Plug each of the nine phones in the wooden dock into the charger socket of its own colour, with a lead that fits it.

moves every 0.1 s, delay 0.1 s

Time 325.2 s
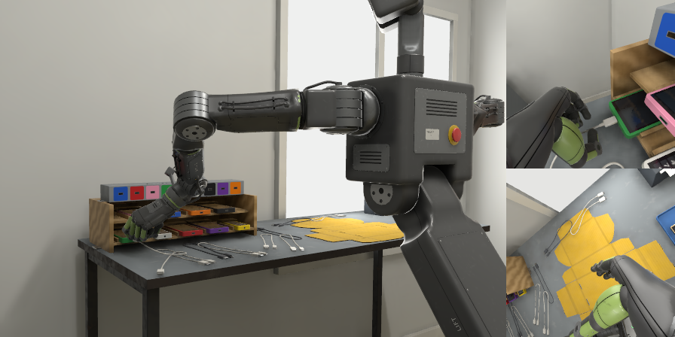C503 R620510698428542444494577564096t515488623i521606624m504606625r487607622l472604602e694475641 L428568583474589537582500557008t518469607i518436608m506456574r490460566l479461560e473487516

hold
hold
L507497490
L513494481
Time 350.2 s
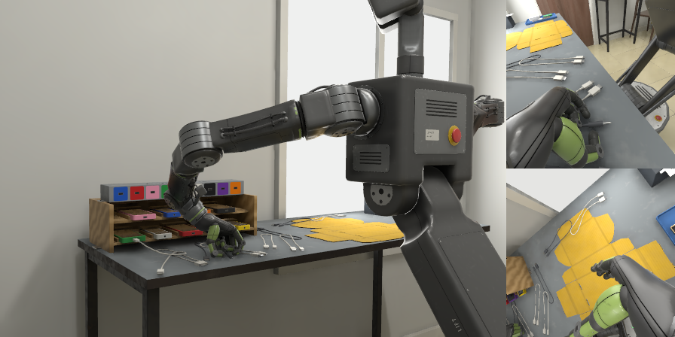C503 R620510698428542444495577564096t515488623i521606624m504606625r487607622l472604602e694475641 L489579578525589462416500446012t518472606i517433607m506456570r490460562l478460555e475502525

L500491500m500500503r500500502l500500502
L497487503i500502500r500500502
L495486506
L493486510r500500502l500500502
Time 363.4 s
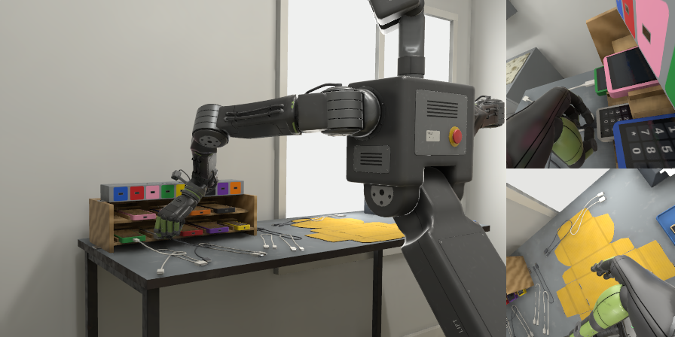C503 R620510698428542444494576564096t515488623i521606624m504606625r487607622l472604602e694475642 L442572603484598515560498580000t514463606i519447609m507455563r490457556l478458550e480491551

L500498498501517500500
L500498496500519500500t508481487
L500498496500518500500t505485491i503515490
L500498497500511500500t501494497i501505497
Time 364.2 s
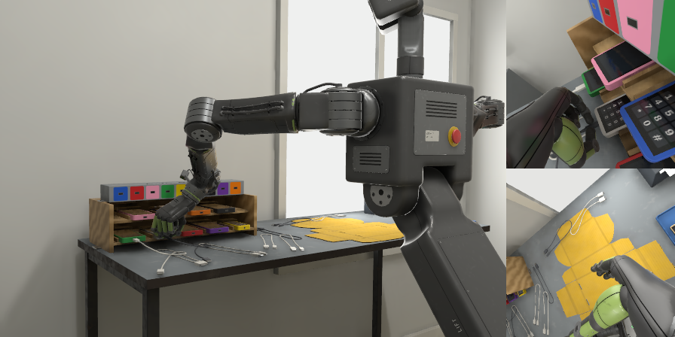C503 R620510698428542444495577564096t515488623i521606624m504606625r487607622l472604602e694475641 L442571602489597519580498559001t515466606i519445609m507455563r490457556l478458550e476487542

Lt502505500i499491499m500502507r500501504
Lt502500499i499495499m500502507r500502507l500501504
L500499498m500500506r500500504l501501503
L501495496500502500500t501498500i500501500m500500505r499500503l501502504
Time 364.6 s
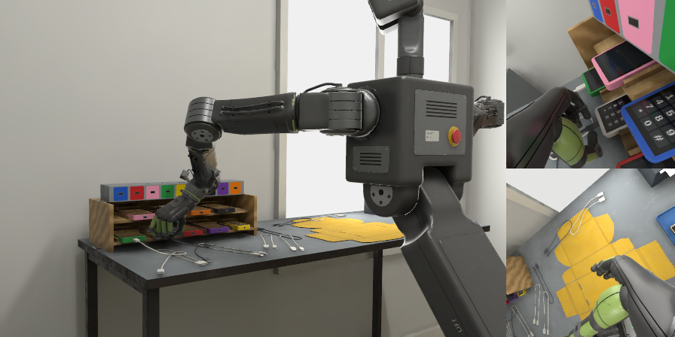C503 R620510698428542444494577564096t515488623i521606624m504606625r487607622l472604602e694475641 L443571602489598519580498559010t517471606i518436608m507457571r490459562l478460555e476487542

L503491493500503500500r500500502
L506491488501505500500r500500502l501501503
L508494484501506500500r500500502e495490482
L506497488500504499500r500501502e498493489
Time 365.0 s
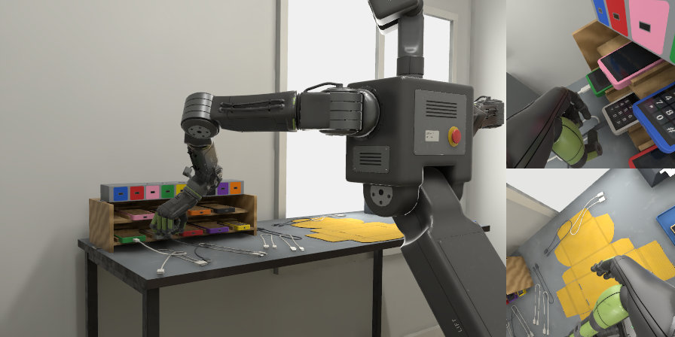C503 R620510698428542444494577564096t515488623i521606624m504606625r487607622l472604602e694475641 L445568598490597520584497555008t518470606i518436608m507457574r490459565l479462558e475485537

L502498496l500499501
hold
hold
hold
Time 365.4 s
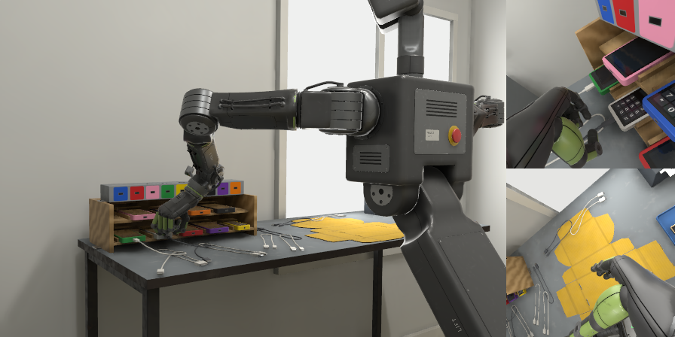C503 R620510698428542444494577564096t515488623i521606624m504606625r487607622l472604602e694475641 L446568597491598520585497553008t518470606i518436608m507457574r490460566l479461559e474483534

hold
L506497490
L512494482
L515492479500498501500
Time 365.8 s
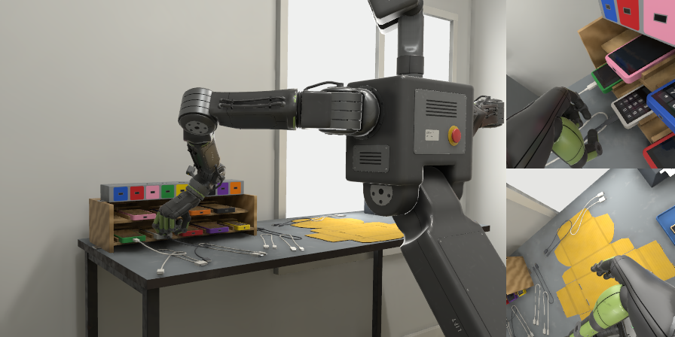C503 R620510698428542444494577564096t515488623i521606624m504606625r487607622l472604602e694475641 L448567593491598520585497553008t518470606i518436608m507457574r490460566l479461559e474482530

L515491482501494501500t499506500i499494500
L514489488501485501500t497518504i497483503
L513487495501476501500t497519512i497476516
L513489500501472501500t499519516i499483516
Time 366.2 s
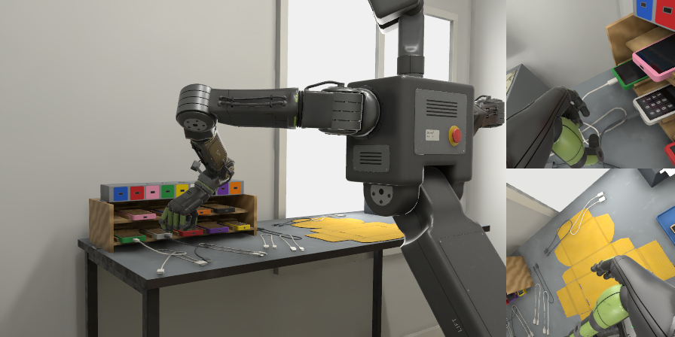C503 R620510698428542444494576564096t515488623i521606624m504606625r487607622l472604602e694475641 L454562588485597519572498570031t515485612i515420615m507457574r490460566l479461559e474481530

L513492501501471502500t501512513
L515496501500470502500t501506506i501497503
L517499502500470502500t500502502i500498501
L518501502500471502500e507506525
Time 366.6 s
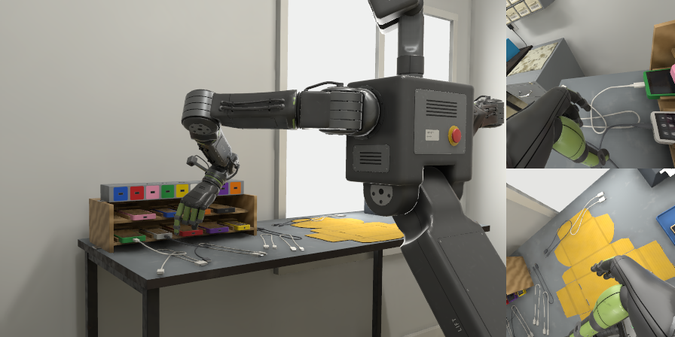C503 R620510698428542444495577564096t515488623i521606624m504606625r487607622l472604602e694475641 L460560588476596511539499592048t516496624i516410625m507457574r490460566l479461559e475483538

Re499499501 L517502501500471502500t499501500
L517502501500471502500
L516502502500471502500e508504520
L516503502500471502500e508503519
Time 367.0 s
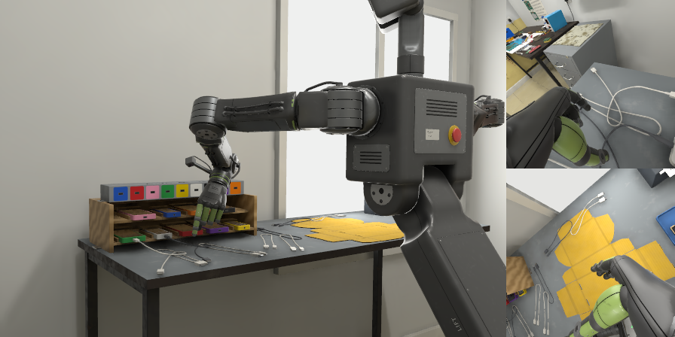C503 R620510698428542444495577564096t515488623i521606624m504606625r487607622l472604602e694475641 L468562589471596497489500599049t515497625i515410625m507457574r490460566l479461559e479486550

L516501502500471503500e508498517
L516501501500471502500
L516502502500471502500
L516502501500471502500
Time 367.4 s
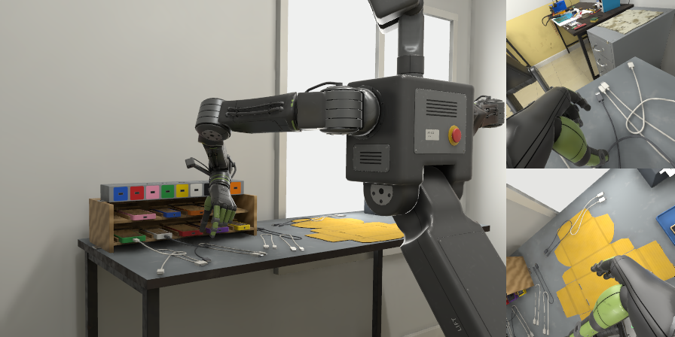C503 R620510698428542444494577564096t515488623i521606624m504606625r487607622l472604602e694475641 L476563590472594483447500585049t515497625i515410625m507457574r490460566l479461559e482488555

L516502501500472502500
L515502501499471501500
L515502501498471500500
L515502502499471500500
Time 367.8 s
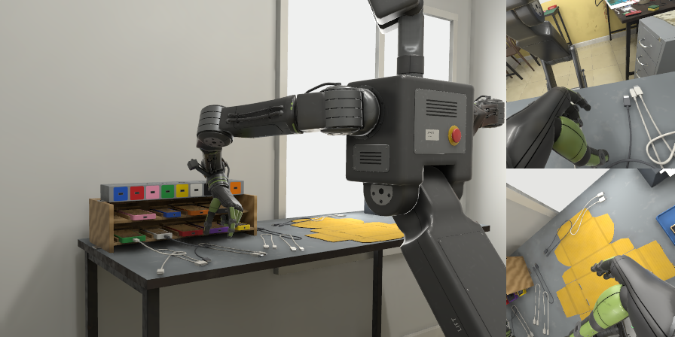C503 R620510698428542444495577564096t515488623i521606624m504606625r487607622l472604602e694475641 L482563591479594471419500558049t515497625i515410625m507457574r490460566l479461559e482490555

L515502501499471500500
L515502501498471500500
L515502500498471500500
L515502500498471500500e493500484
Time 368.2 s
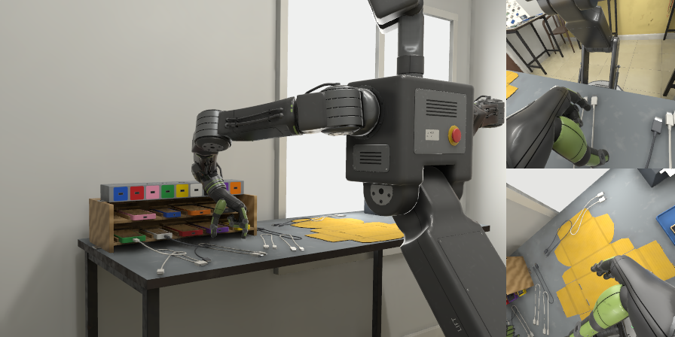C503 R620510698428542444494577564096t515488623i521606624m504606625r487607622l472604602e694475641 L490565592496592462401501511049t515497625i515410625m507457574r490460566l479461559e480494550

L515502500498471500500e493502478
L515502500498471500500
L514502500499471500500
L514503500499471500500
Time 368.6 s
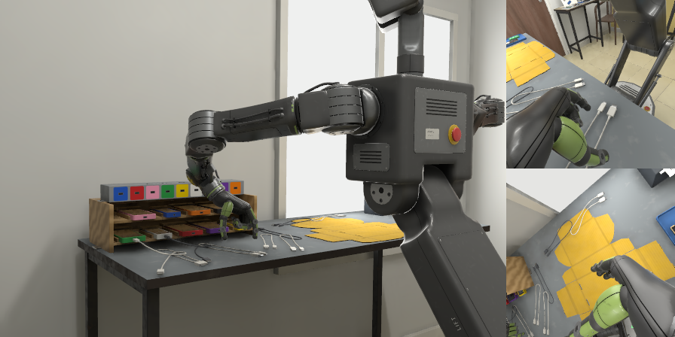C503 R620510698428542444494577564096t515488623i521606624m504606625r487607622l472604602e694474641 L497566592512591460404501473049t515497625i515410625m507457574r490460566l479461559e477494542

L514504499498471500500
L512506499499472500500
L509508499499475499500
L507507498500480499500
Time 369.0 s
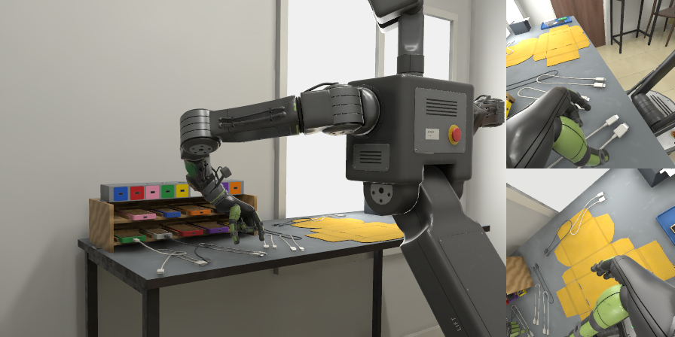C503 R620510698428542444494577564096t515488623i521606624m504606625r487607622l472604602e694475641 L503568593528590467424499435049t515497625i515410625m507457574r490460566l479461559e475495530

L505506498500485499500
L504504499500489499500
L503503499500492499500
L502501499500495500500
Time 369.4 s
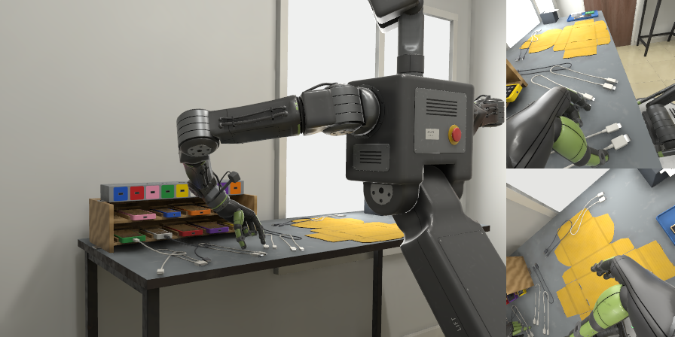C503 R620510698428542444494577564096t515488623i521606624m504606625r487607622l472604602e694474641 L506571593537589473441500419049t515497625i515410625m507457574r490460566l479461559e474496522

L500500498
hold
hold
L507496502504502497500
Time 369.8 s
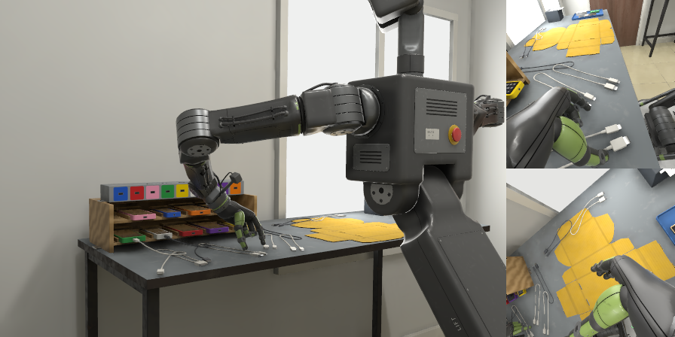C503 R620510698428542444495577564096t515488623i521606624m504606625r487607622l472604602e694474641 L506571593537589474443500418049t515497625i515410625m507457574r490460566l479461559e474496521

L514493504507504495500
L515496504506504495500
L512501503505503496500
L507505501503502498500
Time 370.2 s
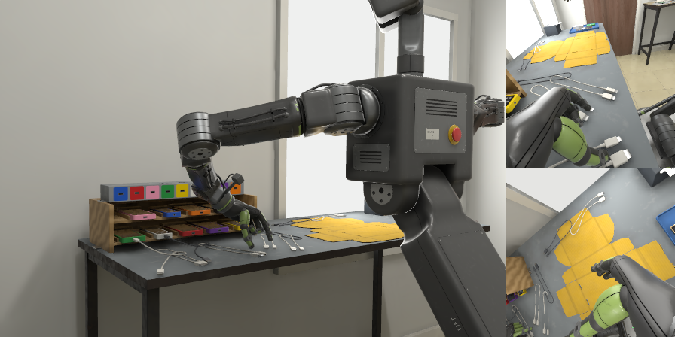C503 R620510698428542444494577564096t515488623i521606624m504606625r487607622l472604602e694474641 L512570595542589480439511422049t515497625i515410625m507457574r490460566l479461559e474498521

L502507499
L500507499
L500506499
L498503497
